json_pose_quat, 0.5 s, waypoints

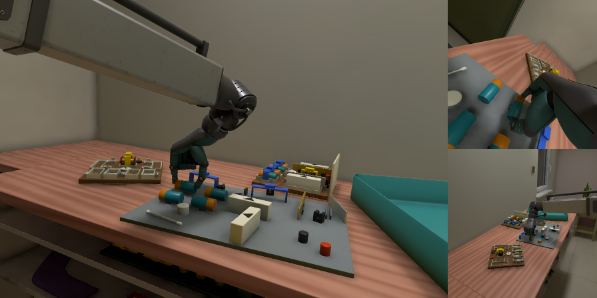R 644 -335 40, -1 0 -100, 26 96 0, 24, tips 15 15 122, 15 75 123, 6 33 81, -8 30 73, -17 31 64. Base. Camera -6 -466 244, 98 7 -18, 8 -99 6
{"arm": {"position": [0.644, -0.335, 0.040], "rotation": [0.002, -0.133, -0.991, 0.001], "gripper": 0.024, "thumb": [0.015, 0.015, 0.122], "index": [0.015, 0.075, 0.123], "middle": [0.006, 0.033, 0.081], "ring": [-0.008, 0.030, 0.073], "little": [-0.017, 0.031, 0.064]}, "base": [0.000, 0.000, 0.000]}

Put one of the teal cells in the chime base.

{"arm": {"position": [0.673, -0.274, 0.066], "rotation": [0.004, -0.326, -0.946, 0.003], "gripper": 0.008, "thumb": [0.016, 0.029, 0.119], "index": [0.016, 0.060, 0.121], "middle": [0.007, 0.031, 0.073], "ring": [-0.008, 0.028, 0.065], "little": [-0.016, 0.030, 0.059]}}
